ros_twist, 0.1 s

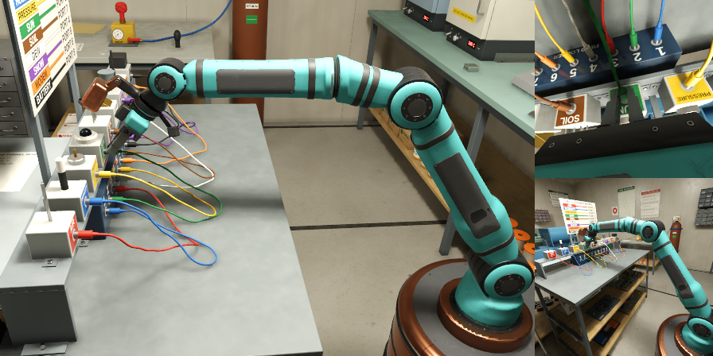R 1091 -91 976, 64 2 -77, -3 100 0, 13. Base. Camera 842 980 1521, -10 -86 -51, -99 9 4

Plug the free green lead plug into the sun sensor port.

twist: {linear: {x: 0.011, y: -0.003, z: -0.004}, angular: {x: 0.00, y: -0.02, z: -0.01}}
gripper: {position: 0.031}
cmd_vel: {linear: {x: 0.000, y: 0.000}, angular: {z: 0.00}}
